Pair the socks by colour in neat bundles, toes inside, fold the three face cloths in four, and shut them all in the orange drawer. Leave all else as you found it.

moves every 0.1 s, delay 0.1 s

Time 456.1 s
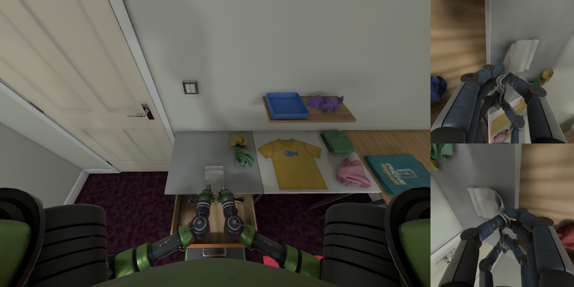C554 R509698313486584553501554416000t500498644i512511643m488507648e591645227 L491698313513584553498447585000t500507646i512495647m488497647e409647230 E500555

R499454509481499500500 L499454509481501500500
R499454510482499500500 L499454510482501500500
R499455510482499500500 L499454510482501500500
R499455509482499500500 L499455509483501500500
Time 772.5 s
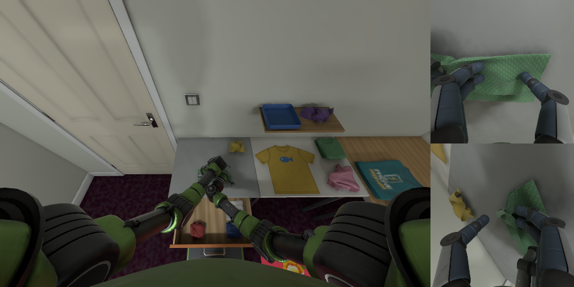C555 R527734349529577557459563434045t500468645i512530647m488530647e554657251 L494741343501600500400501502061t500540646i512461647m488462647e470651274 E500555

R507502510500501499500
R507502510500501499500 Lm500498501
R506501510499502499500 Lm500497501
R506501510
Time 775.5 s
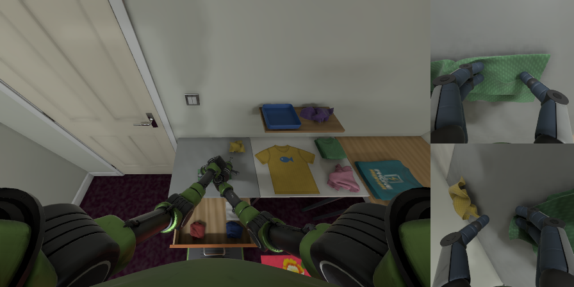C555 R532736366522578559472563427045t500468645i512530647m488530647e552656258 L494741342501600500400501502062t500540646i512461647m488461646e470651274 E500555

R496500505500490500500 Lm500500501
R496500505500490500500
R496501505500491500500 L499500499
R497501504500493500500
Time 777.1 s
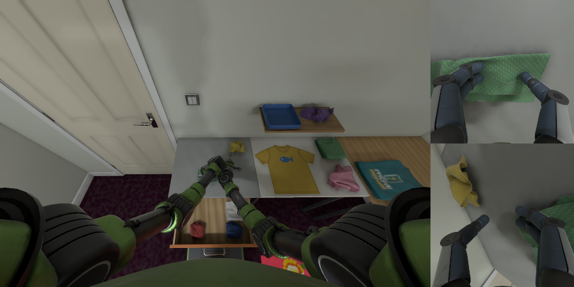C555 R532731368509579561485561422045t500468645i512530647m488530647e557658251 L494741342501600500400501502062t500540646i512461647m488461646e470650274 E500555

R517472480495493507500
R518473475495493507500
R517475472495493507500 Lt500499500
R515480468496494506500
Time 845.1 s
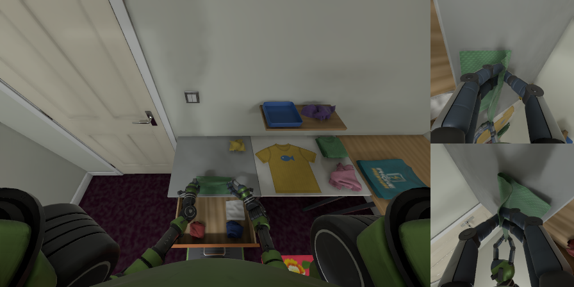C555 R524724327442553562499576435000t500494646i512503647m488503647e556653215 L472724329511577563490438578000t500504646i512494648m488495648e428651215 E500555

R500499499
hold
R500500498 L499500498501500500500
R500502497501499501500 L499502497502500500500
R501505495 L499505494504500500500
R501507493502498503500 L499508492506500500500
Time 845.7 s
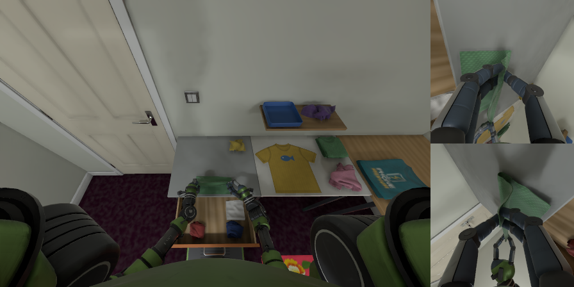C555 R524724327441552562499576435000t500494646i512503647m488503647e556653215 L472724328511576564490437577000t500504646i512494648m488495648e427651215 E500555

R501509491502497504500 L499510490508500500500
R501510490502496504500 L499511490510500500500
R501511489502496504500 L499512490511500500500
R502512489502496504500 L499512490511500500500
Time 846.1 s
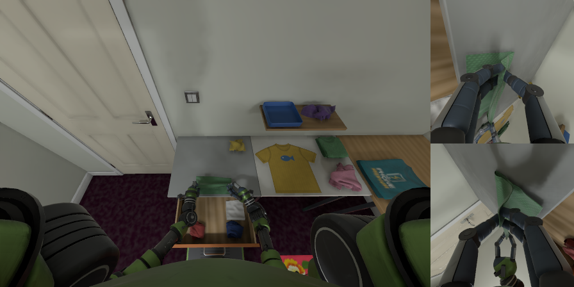C555 R524727324437549561499577437000t500494646i512503647m488503647e554654217 L472727325511570571490430571000t500504646i512494648m488494648e425652217 E500555

R502512491502497505500 L499513490510500500500
R501512492501497504500 L499513491509501500500
R501511493501497504500 L499511493508501500500
R501509495 L499509495506500500500
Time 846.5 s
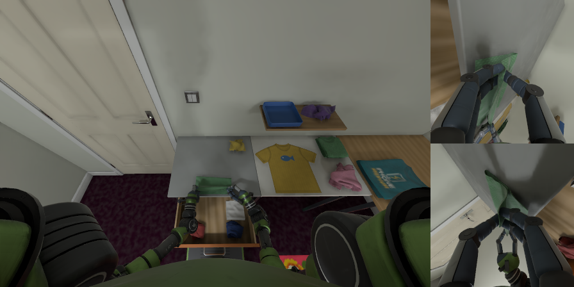C555 R524730321433545560497578438000t500494646i512503647m488503647e553655221 L471731323511563577490423564000t500504646i512494648m488494648e425652220 E500555

R501506496 L499506496504500500500
R501503497500499501500
R501501499
hold
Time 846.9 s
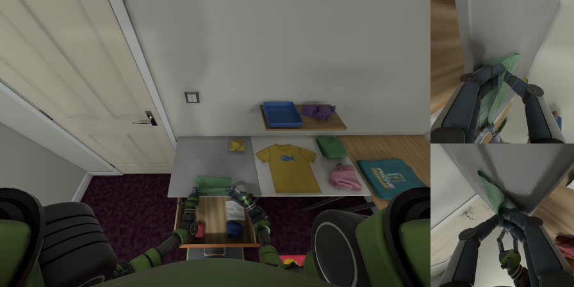C555 R524733320431542558497579439000t500494646i512503647m488503647e552656224 L471733321511558581490420559000t500504646i512494648m488494648e426653223 E500555

hold
L500500500
Ri500491495
R501498501t500506496i500496497m500496497 L499498501t500492495i500508495m500508495
R501496502t500496499i500507499m500507499 L499496502t500505498i500497497m500497497
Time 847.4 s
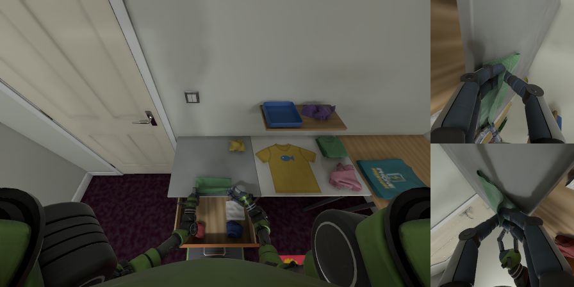C555 R525733320430542558497579438000t500494646i512503647m488503647e552656224 L471734321512558581490420559000t500504646i512494648m488494648e426653223 E500555

R501494503t500488500i500514500m500514500 L499494503t500514499i500489498m500489498
R501494503t500487500i500514499m500516500 L499494503t500516500i500488499m500487499
R500494503i500510500 L500494503i500489501
R500495503m500506500 L500495503t500505501i500495501m500495501
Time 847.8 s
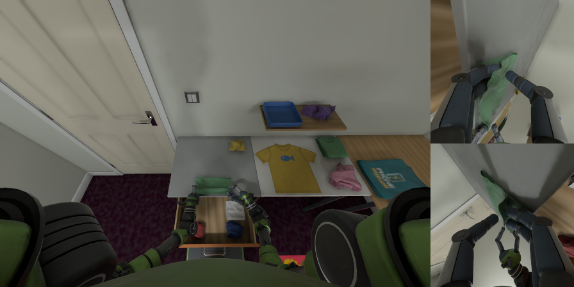C555 R525731321431543558497579438015t500483645i512515646m488515646e552655223 L471732322511558581490420559015t500517645i512485646m488485646e426653222 E500555

R500496502t500499500m500501500 L500496502m500499500
L499497501
R502498499 L499498498
R504499497 L499499496
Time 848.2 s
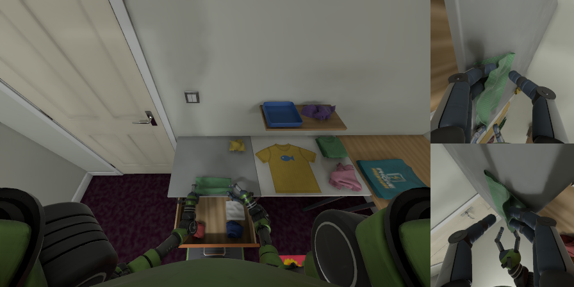C555 R525730321431542558497579438020t500481645i512518646m488518646e552655223 L471731323511558581490420559021t500520646i512482647m488482647e426653221 E500555

R506499495 L498499492
R508500493 L497500489
R510500491 L497500487
R512500490 L497499485
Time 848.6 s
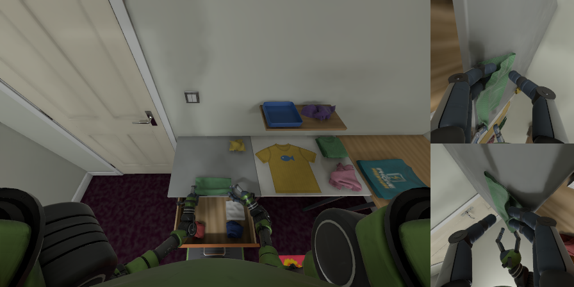C555 R527730320431542558497579438020t500481645i512518646m488518646e551655222 L470731320511558581490420559020t500520646i512482647m488482647e424652220 E500555

R513499488 L496499483
R514500488 L495500481
R514500487 L495500481
R514500488 L495500482
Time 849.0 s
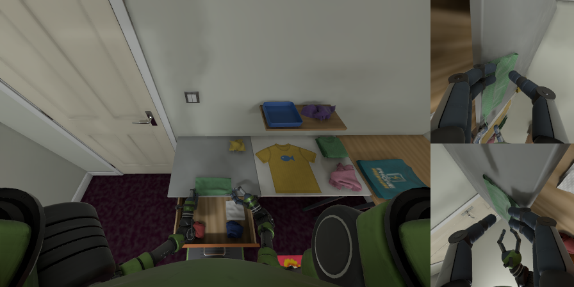C555 R532730316431542558497579439020t500481645i512518646m488518646e546655222 L469731314511558581490420559020t500520646i512482647m488482647e418651221 E500555

R510500491 L496500487
R506500495
hold
hold
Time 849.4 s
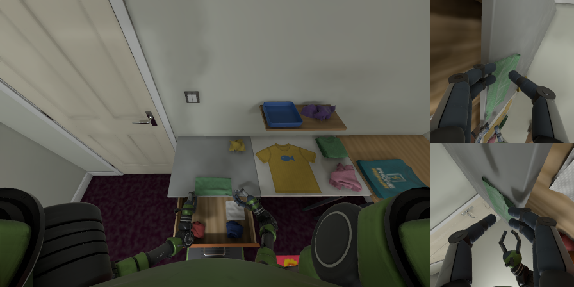C555 R534730314431542558497579439020t500481645i512518646m488518646e544655223 L468731311511558581490420559020t500520646i512482647m488482647e414650223 E500555

hold
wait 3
L501500499
hold
hold
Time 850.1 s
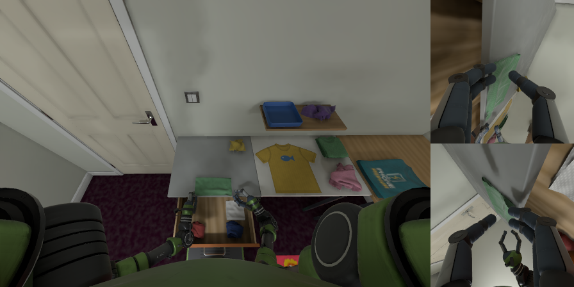C555 R534730314431542558497579438020t500481645i512518646m488518646e543655223 L468731311511558581490420559020t500520646i512482647m488482647e414650223 E500555

hold
R501497507t500495500i500505500m500505500 L501496500498499499500t500503500i500496500m500496500
R502493515m500506500 L502491502496498498500t500512500i500488500m500487500
R502490525t500495500 L503486503491496496500t500520500i500480500m500479500
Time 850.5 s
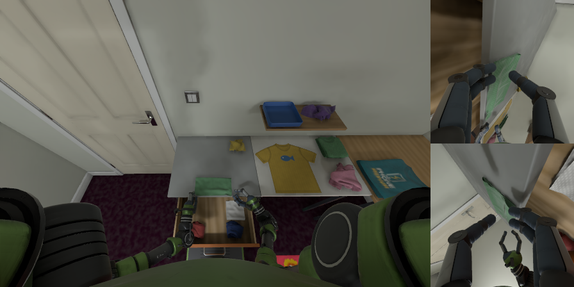C555 R534729315431542558497579438026t500478645i512521646m488521646e544655223 L468730311511559580489421560027t500523646i512478647m488479647e413649223 E500555

R501488531 L504484504488494494500
R499486535 L505483505486492493500
R498485534 L507485507485490493500
R497485529498500497500 L507489507486487493500
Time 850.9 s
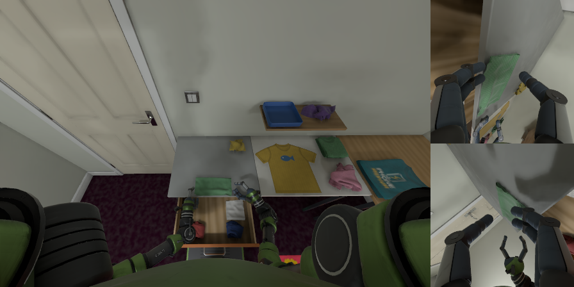C555 R534725326430543558497579438031t500475645i512523646m488524646e549656226 L469725313509570571478432570060t500539646i512462647m488462647e412648219 E500555

R497487522496500494500 L508493508487485494500
R497489514494501492500 L508496508487484495500
R497490510493501491500 L509498508487484495500
R497490506492502492500 L509499508487484495500
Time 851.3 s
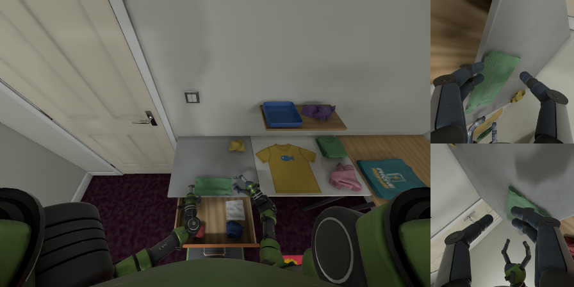C555 R533722332434551555502575434031t500475645i512523646m488524646e550655223 L471724315503579561462444574061t500540646i512462647m488461647e416650221 E500555

R497491504492503492500 L509500508487484495500
R497492501492504493500 L509500508487483495500
R497492499493504493500 L509499508487483495500
R497493496493505493500 L508499509487483495500
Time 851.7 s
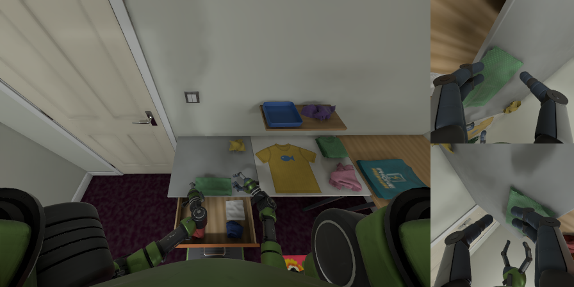C555 R532719333441561552506568427031t500475645i512523646m488524646e551654218 L474724318497587549445458572061t500540646i512462647m488461647e424653225 E500555

R496493495494505493500 L508500509487484495500
R496494493494505494500 L508500509487484495500
R496494492494505494500 L508500508487484495500
R497495490494505494500 L508499509488484496500
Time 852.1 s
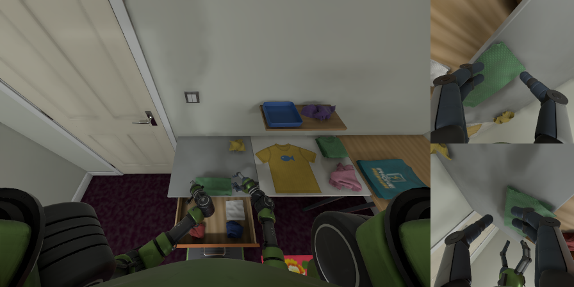C555 R531718331448569551507562422031t500475645i512523646m488524646e553652212 L477724320495593535430471566061t500540646i512462647m488461647e432656231 E500555

R497496490495506494500 L508499509487484496500
R497496489495506494500 L508499509487483495500
R496497488495505494500 L507500509487483495500
R496498487496505494500 L507500509488483495500
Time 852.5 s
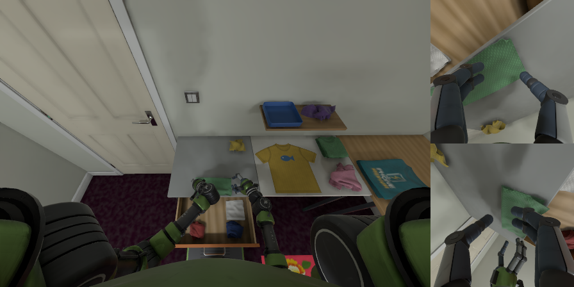C555 R530717328457576549506557418031t500475645i512523646m488524646e557650207 L479724323495598521418484555061t500540646i512462647m488461647e441658238 E500555

R496498487497505495500 L507500509488484495500
R497499487497505495500 L508501509487484495500
R497500486498505494500 L508502510487483495500
R497500487499507492500 L510504510490482496500
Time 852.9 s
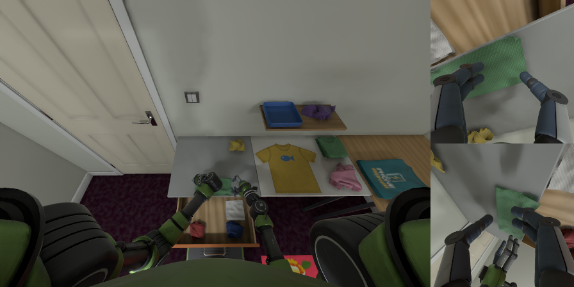C555 R529717323464580548504553416031t500475645i512523646m488524646e563648203 L481725326498600506408496540061t500540646i512462647m488461647e448658247 E500555

R497500488501509491500 L511506511493481498500
R497501488502509491500 L513509511496480499500
R497501489504507492500 L514511511498480500500
R498503490505506494500 L513514510500482500500
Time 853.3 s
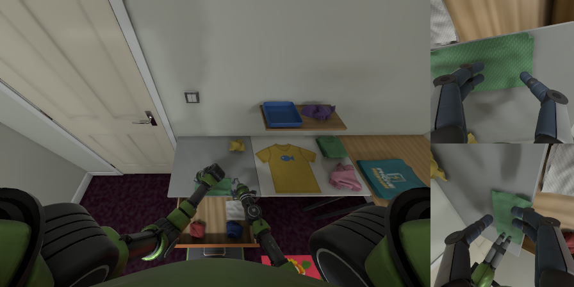C555 R529717320476582552502554416031t500475645i512523646m488524646e575647204 L486728329500600500402500519061t500540646i512462647m488461647e455657256 E500555

R499504491505505495500 L511516508500485500500
R499504493506504495500 L508517506500490500500
R499504494507503495500 L505516503
L502511501
